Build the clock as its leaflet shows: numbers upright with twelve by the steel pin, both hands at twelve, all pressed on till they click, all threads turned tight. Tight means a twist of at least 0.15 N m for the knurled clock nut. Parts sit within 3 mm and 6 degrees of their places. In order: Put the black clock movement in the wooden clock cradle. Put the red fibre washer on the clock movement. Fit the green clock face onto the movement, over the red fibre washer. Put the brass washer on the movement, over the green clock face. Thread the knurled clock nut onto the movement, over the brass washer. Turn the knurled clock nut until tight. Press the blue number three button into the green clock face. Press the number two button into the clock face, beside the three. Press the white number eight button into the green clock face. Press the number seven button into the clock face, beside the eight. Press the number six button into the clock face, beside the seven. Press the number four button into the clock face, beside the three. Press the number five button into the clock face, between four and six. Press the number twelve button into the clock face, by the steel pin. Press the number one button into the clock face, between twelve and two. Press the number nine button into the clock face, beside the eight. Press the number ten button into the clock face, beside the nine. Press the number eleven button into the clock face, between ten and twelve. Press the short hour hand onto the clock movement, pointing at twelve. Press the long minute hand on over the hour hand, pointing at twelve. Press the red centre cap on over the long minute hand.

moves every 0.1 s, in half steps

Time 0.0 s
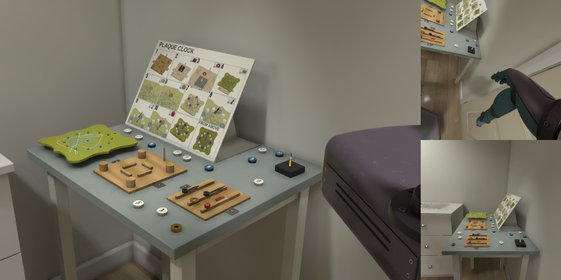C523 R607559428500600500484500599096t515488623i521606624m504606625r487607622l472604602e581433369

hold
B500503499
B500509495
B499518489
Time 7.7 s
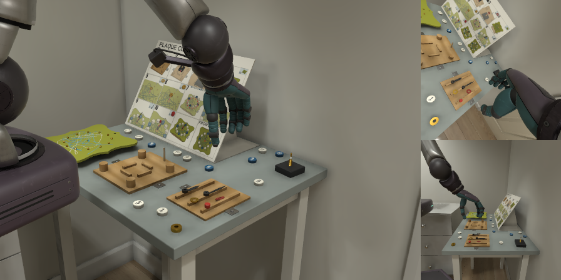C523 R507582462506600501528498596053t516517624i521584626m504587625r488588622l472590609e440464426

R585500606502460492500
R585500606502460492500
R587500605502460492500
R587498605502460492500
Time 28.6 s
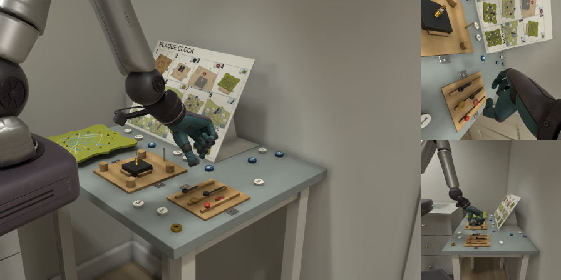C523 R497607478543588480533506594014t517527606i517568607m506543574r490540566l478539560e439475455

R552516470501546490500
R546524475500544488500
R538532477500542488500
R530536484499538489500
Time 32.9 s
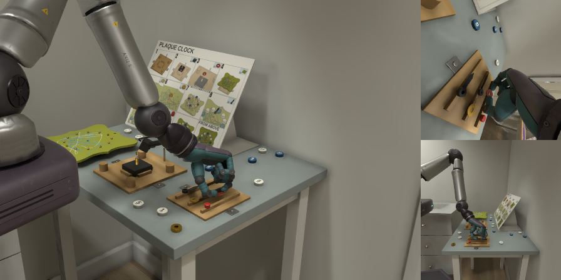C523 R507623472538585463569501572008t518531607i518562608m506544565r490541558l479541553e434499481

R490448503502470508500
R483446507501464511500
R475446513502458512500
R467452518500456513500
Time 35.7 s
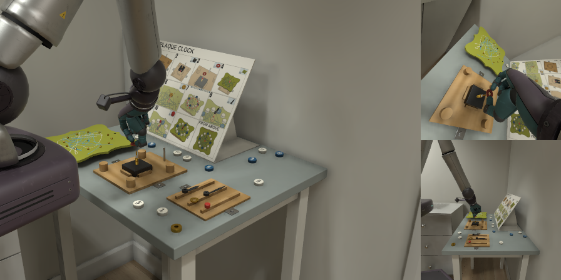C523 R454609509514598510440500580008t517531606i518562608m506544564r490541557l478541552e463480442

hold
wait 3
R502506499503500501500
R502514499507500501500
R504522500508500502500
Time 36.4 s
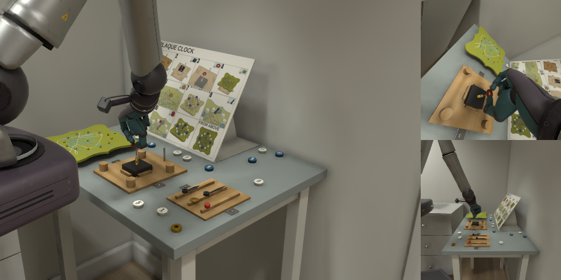C523 R454610509514598511440499580008t517531606i518562608m506544564r490541557l478541552e465481442

R504526498507500501500
R502526499e545534494
R501526497e538532495
R501524497e530530500
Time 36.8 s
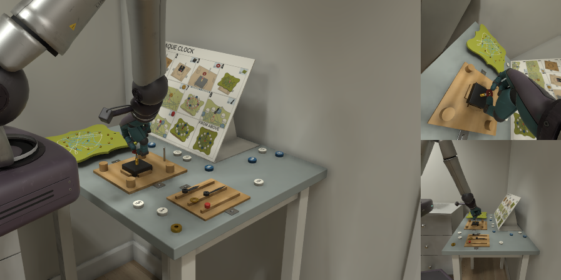C523 R454615509514598514440497580008t517531606i518562608m506544564r490541557l478541552e472486441

R499524498e523526505
R499524498
R499524498
R501524497
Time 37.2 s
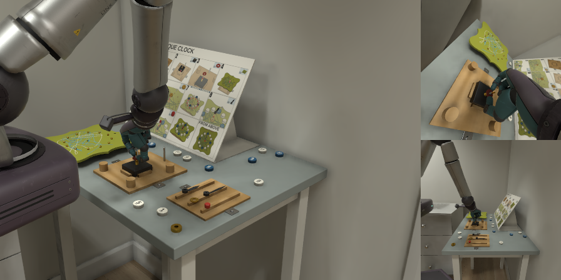C523 R454619509514598514440497580008t517531606i518562608m506544564r490541557l478541552e475490442

R499522498
R499520498
R499518498
hold
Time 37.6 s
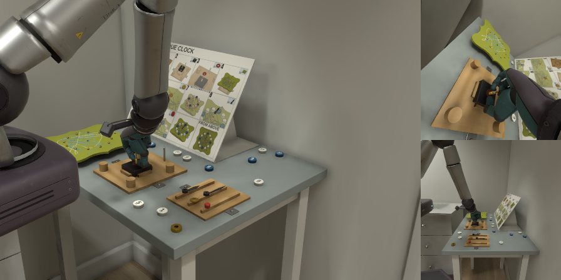C523 R454623509513598514440497580008t517531606i518562608m506544564r490541557l478541552e477493444

Rt500502499i500496499r500501500
Rt500501499i500497499m500500501r500501501l501499501
Rm500500502
Rt500502499i501496499
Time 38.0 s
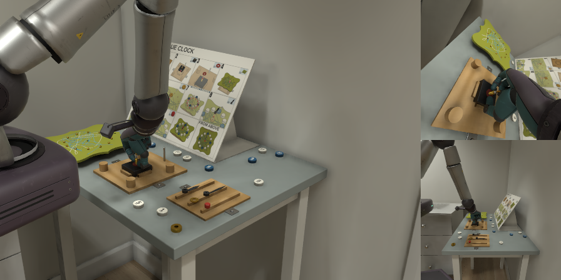C523 R454623509513598514440496580008t518531606i518562608m506544565r490542558l479541553e477494444

hold
Rm500500499r500500499
Rl500501499
hold
R499500498
R499498498t500501499i500498499
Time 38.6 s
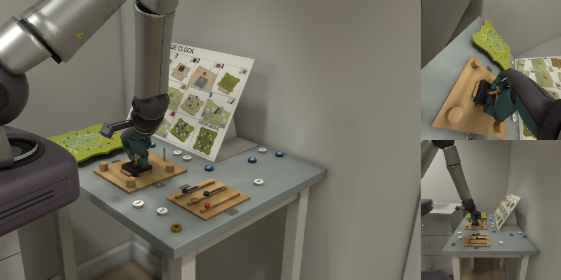C523 R454623509513598514440496580008t518531606i518562608m506544565r490542558l478541552e477494444

Rt500500499i500499500l500499501
Rt500498500i500502500
Rt500495502i500504500
Rt500496500
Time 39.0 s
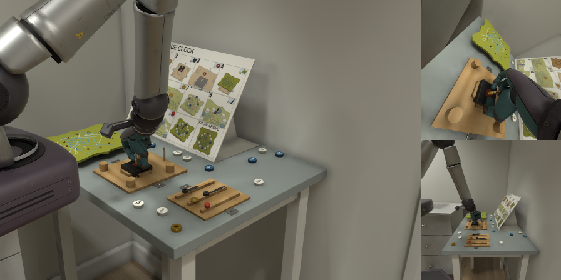C523 R454623509513598514440496580012t518528607i518565608m506544565r490542558l478540553e477493444

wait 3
Ri500501500
hold
hold
Rm500500501
hold
hold
R499488498
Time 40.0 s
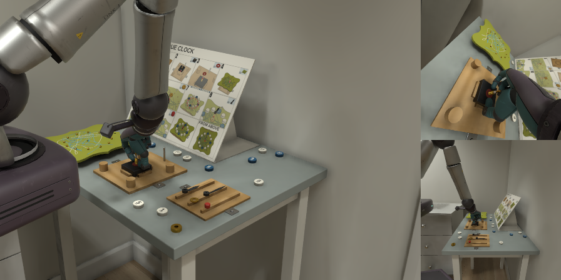C523 R454623509514598514440497580014t518526606i518567608m506544565r490542558l478540553e477493444

R499474498
R493450504498498501500m500500499
R484432513496498502500t499494500i499506500m500500502r500500502l501500501
R463426536492496502500t497491501i498511500m500499505l500500503
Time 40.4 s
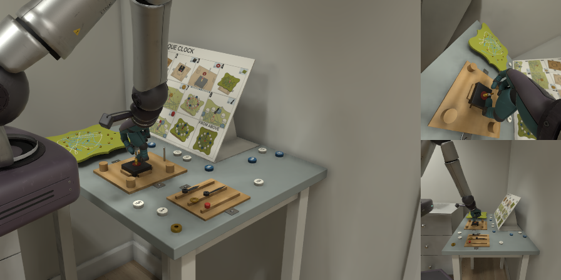C523 R454616510513598514440497580017t518525606i518569608m506544566r490542558l478540553e474488441

R438432559490494503500t497491501m500500506r500497504l500500503
R416452580490494503500t499494501m500500505r500498504l500500503
R404472591490494503500m500500504
R399488594490496503500r500500502l500500502
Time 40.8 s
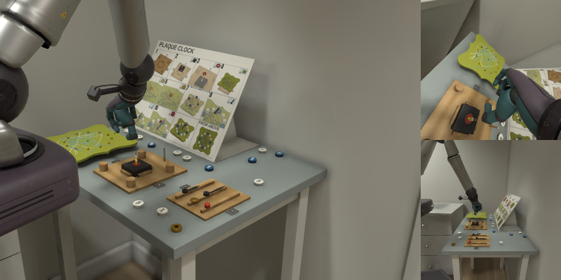C523 R442607521511599509437500578030t516516607i516578608m506544573r490540563l478540557e456481451

R398494597490496503500r500500502
R397496595492496502500r500500502e402518579
R398496597492496502500r500500502e400524572
R397498595492494502500l501499501e400532568
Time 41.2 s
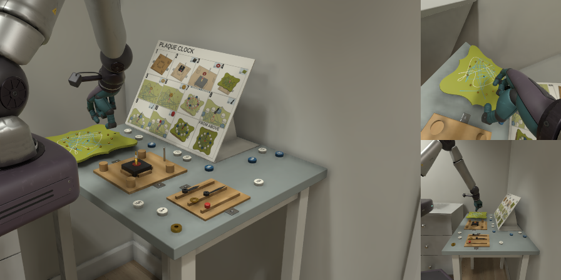C523 R425607538509599503435504576031t516515607i516578608m506543574r490540565l478540558e439483465

R400498596492496502500e398538564
R400502593492494502500e402544562
R406506590492496502500e409552559
R416518580492496502500e424560557
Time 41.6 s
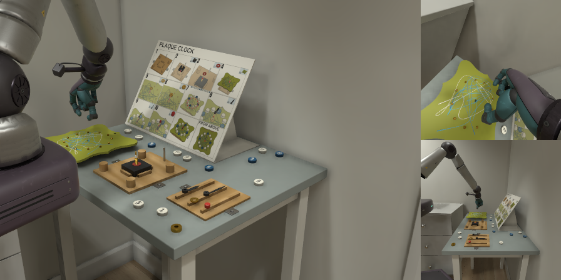C523 R408607554508600498432507573031t516515607i516578608m506543574r490540566l479539559e423490476

R429532566492496502500e442566552
R450542546494496501500
R468548529496496502500
R484542516498498501500
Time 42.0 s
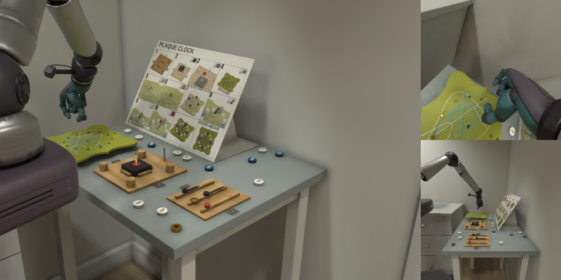C523 R398614563507600494431510571031t516515607i516578608m506543574r490540566l479539559e415500483

R491530505
R496516500
R499506498
hold
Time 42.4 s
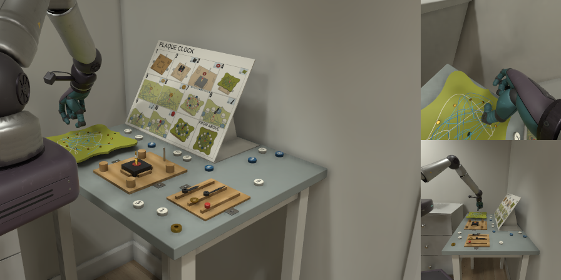C523 R397618564507600493430510571031t516515607i516578608m506543574r490540566l479539559e414504485

hold
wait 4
R501506497498500501500
R500514496
R502522495
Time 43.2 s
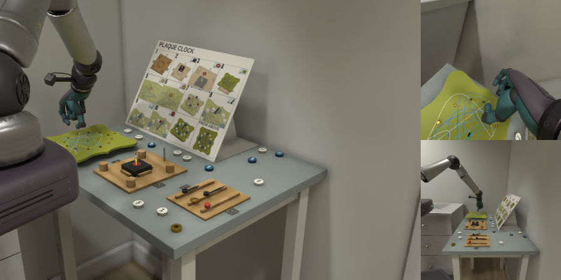C523 R397619564507600493430510571031t516515607i516578608m506543574r490540566l479539559e414505486

R502524495
R500522496
R501518497
R501510497
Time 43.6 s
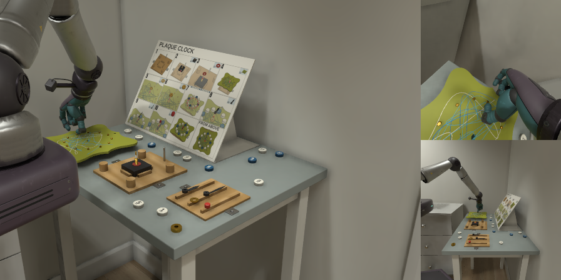C523 R397623564507600493430510571031t516515607i516578608m506543574r490540566l479539559e415507487

hold
R501500497
Rt501504499i501494500
Rt501512499i501488500
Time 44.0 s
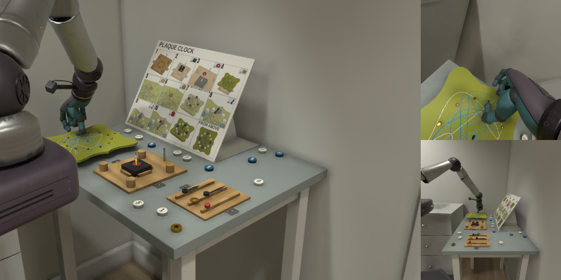C523 R397624564507600493430510571027t516517607i517574608m506543574r490540566l479539559e415507488

Ri501488500
Rt501506500i500500499
Rt500502498i501496497m500500499r500501499
Rt500503498i501495497m500500497r500501498l500500498
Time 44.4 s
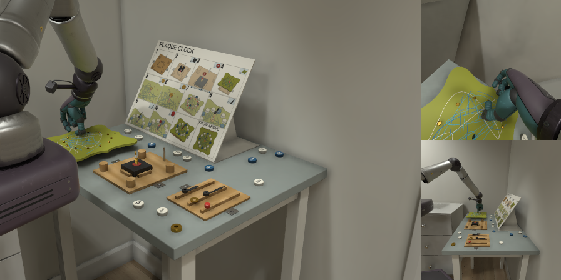C523 R397624564507600493430510571023t517521607i516573608m506543574r490540566l479539559e415507488

Rt500504498i501493498r500500497
Rt500506498i501492498m500500497r500500497l501500497
hold
Rt500507498i501491498m500500497r500501498l500501498
hold
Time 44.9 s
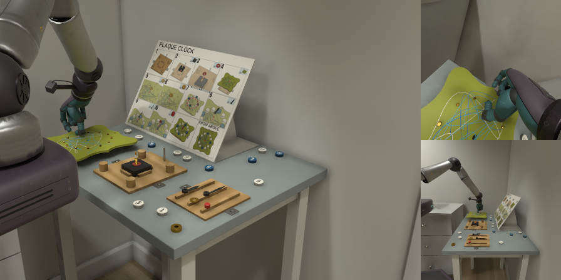C523 R397624564507600493430510571023t516520607i517572608m506544569r490541561l479540555e415507488

Rt500509498i501490497m500500497r500501498l500501498
hold
Rt501510497i502489496m500501498r500501498
hold
Rt501512496i502488495r500501498l500500499
hold
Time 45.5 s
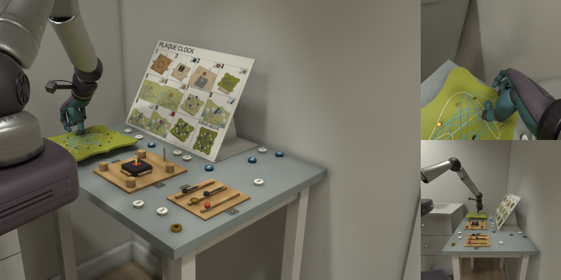C523 R397624564507600493430510571023t517520607i517572608m506545566r490542559l478541553e415507488

R501496497t500513496i502486495m500500498r500501498l500501498
R501492497
R501482497t501514495i503485494
R501472497
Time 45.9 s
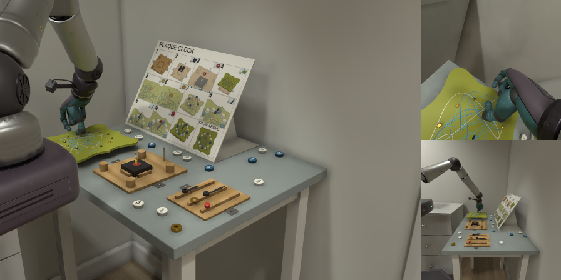C523 R397623564507600493430510571023t516520608i517572608m506545564r490543557l478542552e415507487

R505456493
R511444487
R526436472e515450469
R546436455
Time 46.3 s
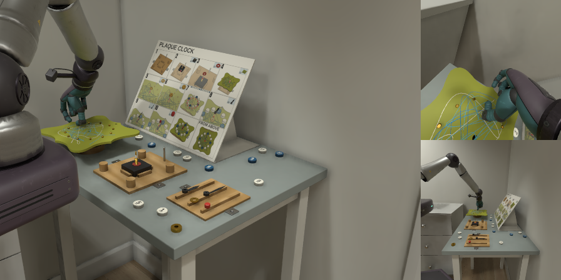C523 R400614561507600493430509571023t516520608i517572608m506545564r490543557l478542551e415501484

R567448434
R585466417
R593484408
R600494403e572458456
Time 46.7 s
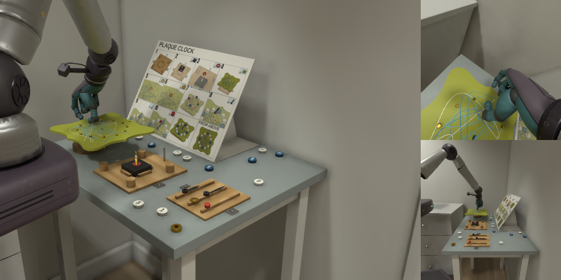C523 R413609548507600493430509571023t516520608i517572608m506545564r490543557l478542551e424491476

R598496404
R594498405
R586498412
R576498422
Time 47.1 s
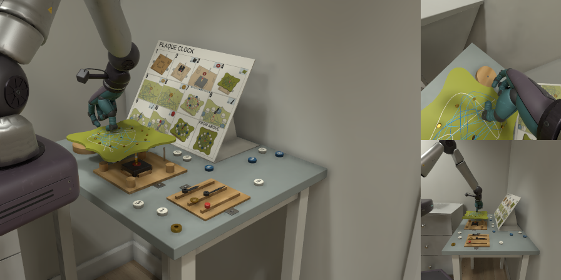C523 R429609533506600493430509571023t516520608i517572608m506545564r490543557l478542551e436485469

R565500435
R553502446
R540506460
R528508471
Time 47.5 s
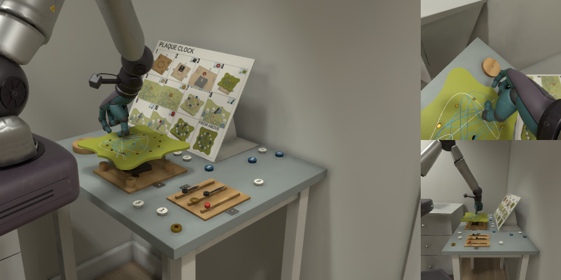C523 R437610525506600493430509571023t516520608i517572608m506545564r490543557l478542551e441483464

R516506482
R508504489
hold
hold
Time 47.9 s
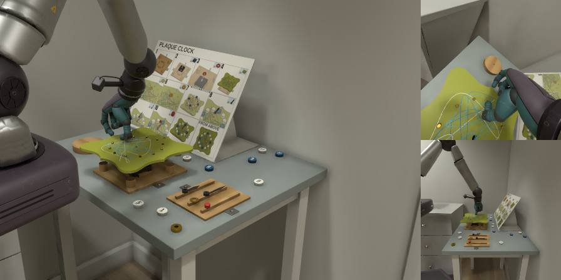C523 R439611524506600493430509571023t516520608i517572608m506545564r490543557l478542551e443483464

hold
Rt501515494i501486495m500501499r499500499l500500499
hold
hold
R502502499499504498500e509504500
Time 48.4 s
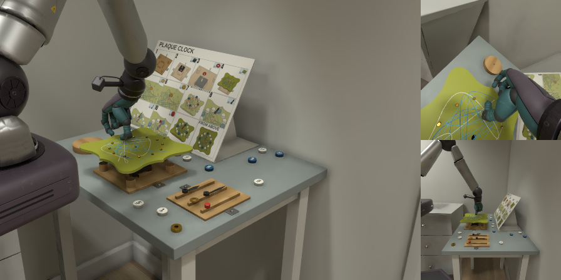C523 R439611524506600493430510571024t517520608i517572608m506545563r490543556l478542551e442483464

R502508499e510508501
R502516499499504498500e510512506
R501518497e507514510
R501518497e508514511
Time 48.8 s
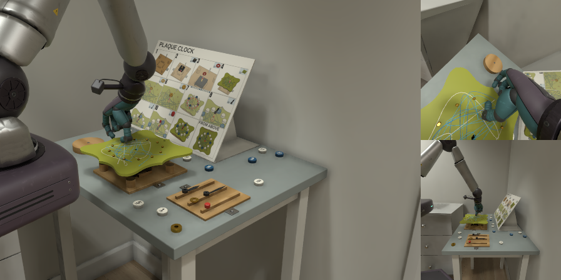C523 R439613524507599493432510572024t517520608i517572608m506546563r490543556l478542551e444485464

R499516498e507512510
R499510498e504508507
Re500504504
hold
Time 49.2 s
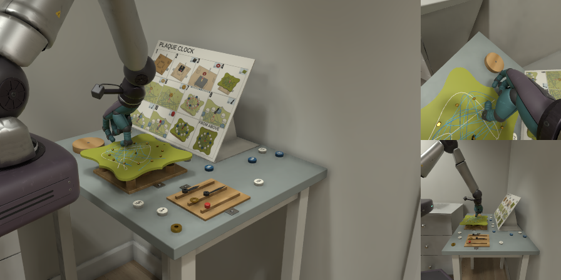C523 R439616524507599493432510573024t517520608i517572608m506546563r490543556l478542551e446486465

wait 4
R500498496
R499498494500498500500
hold
hold
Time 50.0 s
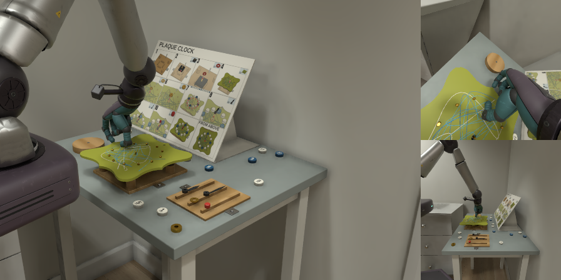C523 R439616524507600493431510572024t517520608i517572608m506546563r490543556l478542551e446486465

hold
R499498498
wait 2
R501498497500498500500
hold
R499498498
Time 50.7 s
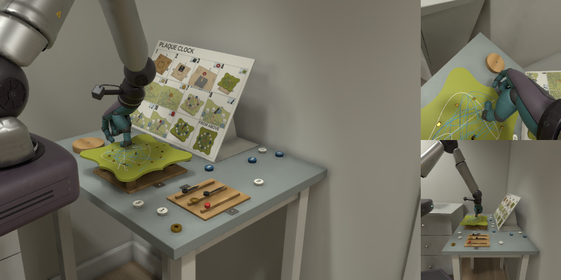C523 R439616524507600493431510571024t517520608i517572608m506546563r490543556l478542551e446486465

hold
hold
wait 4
R502500495497500499500
R502502495
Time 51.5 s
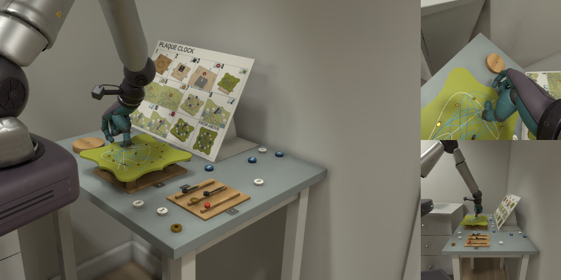C523 R438616524507600493431510571024t517520608i517572608m506546563r490543556l478542551e446486466

R500506496
R501506497
hold
R501500497
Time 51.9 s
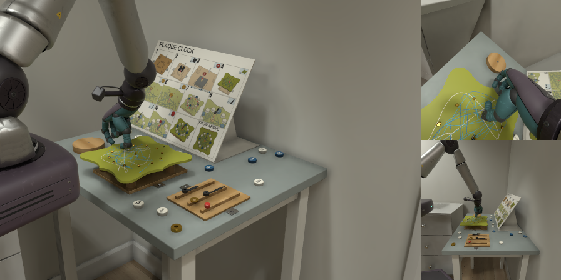C523 R439617523507599492431510571024t517520608i517572608m506546563r490543556l478542551e446487466

hold
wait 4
R501502497
R499506498502500499500
R499510498
